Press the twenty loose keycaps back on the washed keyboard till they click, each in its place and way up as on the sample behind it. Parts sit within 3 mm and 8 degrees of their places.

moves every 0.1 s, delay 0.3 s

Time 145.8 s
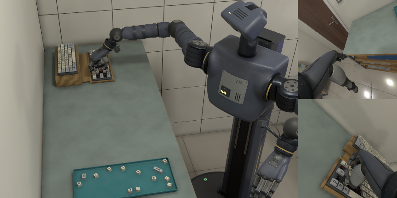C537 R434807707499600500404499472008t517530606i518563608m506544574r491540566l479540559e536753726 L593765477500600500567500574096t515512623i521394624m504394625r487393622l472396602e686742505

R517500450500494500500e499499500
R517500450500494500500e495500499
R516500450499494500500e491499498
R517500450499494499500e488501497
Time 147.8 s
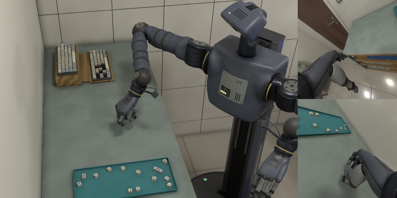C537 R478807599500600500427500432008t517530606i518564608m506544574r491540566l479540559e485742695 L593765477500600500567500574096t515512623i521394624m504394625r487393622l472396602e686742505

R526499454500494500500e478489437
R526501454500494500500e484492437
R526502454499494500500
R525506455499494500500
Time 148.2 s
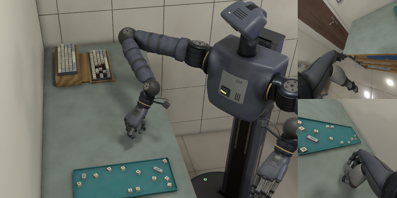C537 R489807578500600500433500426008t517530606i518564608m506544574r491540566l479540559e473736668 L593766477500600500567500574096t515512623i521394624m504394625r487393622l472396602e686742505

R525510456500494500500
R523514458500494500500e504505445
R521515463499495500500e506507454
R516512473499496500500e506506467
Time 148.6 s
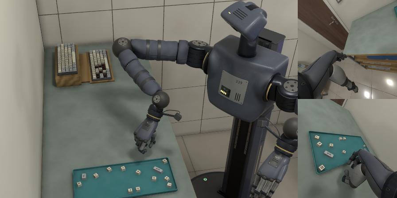C537 R502810556500600500441500419008t517530606i518564608m506544574r491540566l479540559e470736641 L593765477500600500567500574096t515512623i521394624m504394625r487393622l472396602e686742505

R510508483e504505480
R504504492
hold
hold
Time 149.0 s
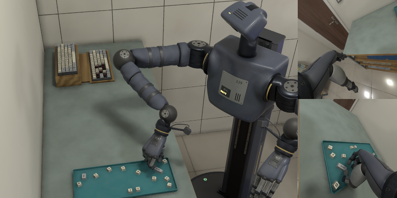C537 R508815545500600500445500416008t517530606i518564608m506544574r491540566l479540559e472738625 L593766477500600500567500574096t515512623i521394624m504394625r487393622l472396602e686741505

hold
hold
R501504500500499500500
R501508500
R500509500
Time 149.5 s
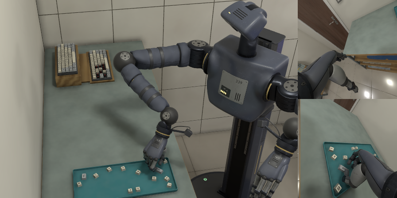C537 R508815545500600499445499417008t517530606i518564608m506544574r491540566l479540559e472739624 L593765477500600500567500574096t515512623i521394624m504394625r487393622l472396602e686741505

R500508500
R500506501
R500504501
hold
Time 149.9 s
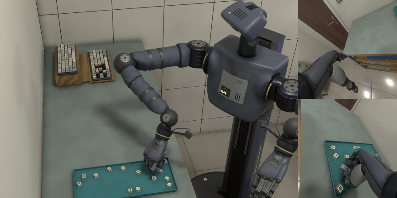C537 R508819545500600500446500416008t517530606i518564608m506544574r491540566l479540559e472741624 L593765477500600500567500574096t515512623i521394624m504394625r487393622l472396602e686741505

hold
Rt500504500i500496500
Rt500505500i500495500
Ri500495500
Ri501495500
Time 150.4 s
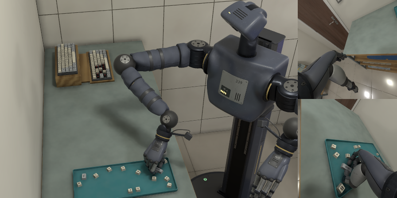C537 R508820545500600500446500416008t517530606i518563608m506544574r491540566l479540559e472742624 L593765477500600500567500574096t515512623i521394624m504394625r487393622l472396602e686741505

Rt500499499i500498499
Rt501502498i501496497m500500498r500500498l500500499
Rt501505497i501495496m500500497r500500497l500500497
Rm500500497l501500497
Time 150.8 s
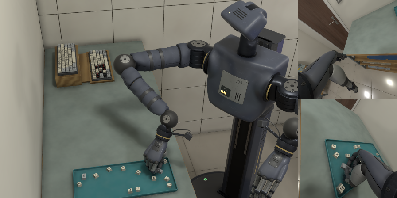C537 R508820545500600499446499416003t517533607i518559609m506544574r491540566l479540559e472742624 L593765477500600500567500574096t515512623i521394624m504394625r487393622l472396602e686741505

Rt501507497i501493497m500500497r500500497
Rm500500497r500500497l501501498
Rm500500497l500500498
Rm500500497r499500497l500500498
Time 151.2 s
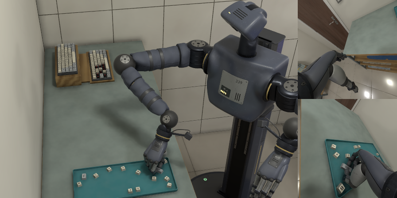C537 R508820545500600500446499416004t518533606i518559608m507544570r491540563l479540556e472742624 L593765477500600500567500574096t515512623i521394624m504394625r487393622l472396602e686741505

hold
R500499500m500500497r500501497l500501498
R499491502
R497482506
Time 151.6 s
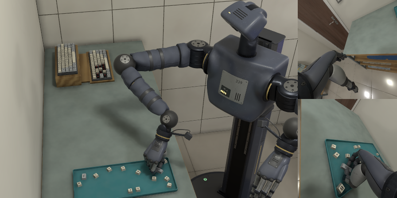C537 R508820545500600500446500416003t518533607i518559608m507544567r490540559l479540554e472742624 L593765477500600500567500574096t515512623i521394624m504394625r487393622l472396602e686741505

R490479520500502500500m500501498r500501499l500501499
R482479535500505500500e493485541
R477481544500506500500e495487551
R476484546500507500500t500507496i501494497r499501499l500500499e497492558
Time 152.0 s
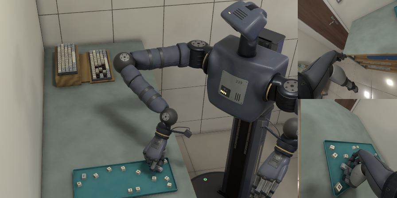C537 R507815547500600499446499416004t518533607i518559608m507544564r491541557l479541552e471738630 L593766477500600500567500574096t515512623i521394624m504394625r487393622l472396602e686741505

R475491548501507499500e502497561
R475496548501507499500e507502563
R475499548501507500500e512505564
R474500549500507500500
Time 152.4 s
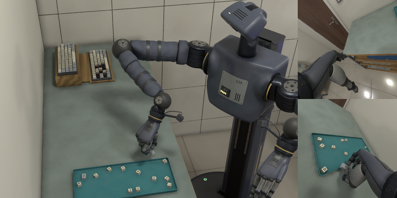C537 R497807566500600499437499422004t518533607i518559608m507545563r490542556l478542551e470735655 L593765477500600500568500574096t515512623i521394624m504394625r487393622l472396602e686742505

R474500549500507500500
R475500549501507500500
R475500549501507500500
R475500549500507500500
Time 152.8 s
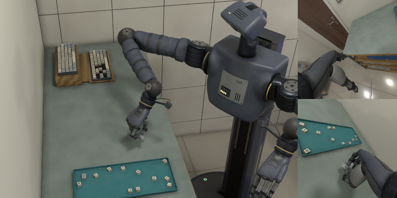C537 R485807588500600499429500429004t518533607i518559608m507545563r490542556l478542551e479739684 L593766477500600500567500574096t515512623i521394624m504394625r487393622l472396602e686742505

R476500549500507501500e547517547
R477500550501507501500e549518542
R478500551500507500500
R479500551500507500500
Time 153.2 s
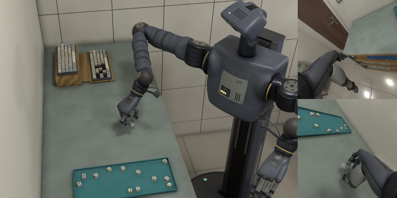C537 R473807612500600499422500438004t518533607i518559608m507545563r490542556l478542551e498746708 L593765477500600500567500574096t515512623i521394624m504394625r487393622l472396602e686742505

R480500551501508500500e544506523
R480500551501508500500e540506517
R481500551500507500500e537504513
R482501552500507500500e534500511
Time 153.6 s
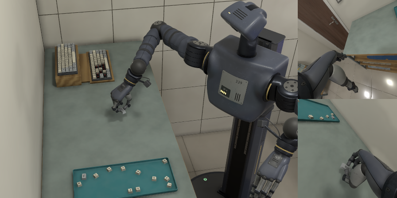C537 R465807632500600499416500446004t518533607i518559608m507545563r490542556l478542551e519751721 L593765477500600500567500574096t515512623i521394624m504394625r487393622l472396602e686742505

R483500553500507500500e529496508
R484500552501507500500e526497507
R485500552501507500500e521500504
R485500552500507500500
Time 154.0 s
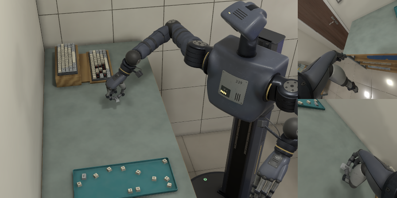C537 R456807658500600499410500457004t518533607i518559608m507545563r490542556l478542551e534751726 L593765477500600500567500574096t515512623i521394624m504394625r487393622l472396602e686742505

R485501553500507500500
R484501553500507500500e511499502
R484503553500507500500e505504500
R485506551501507500500e503504500
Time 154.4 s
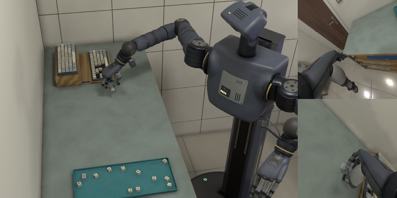C537 R449807681500600500406500466004t518533607i518559608m507545563r490542556l478542551e542750728 L593765477500600500567500574096t515512623i521394624m504394625r487393622l472396602e686742505

R486509549501507501500e498505499
R487510545500506501500
R490508534500505500500
R493506521
